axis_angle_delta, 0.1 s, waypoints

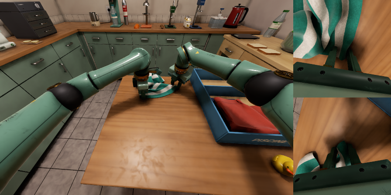R 704 -145 15, 11 1 -99, -70 -71 -9, 31. L 618 44 16, 4 -2 -100, -98 -17 -4, 28. Base. Head 3 46. Camera 230 4 397, 70 4 -72, 5 -100 0

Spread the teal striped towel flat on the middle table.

right position: 0.0 0.1 -0.3; rotation: 0.60 -0.77 -0.19 0.6; gripper: 2.8
left position: 0.0 0.0 0.0; rotation: -0.16 -0.99 -0.04 0.3
base: 0.0 0.0 0.0
head: 0.8 0.1
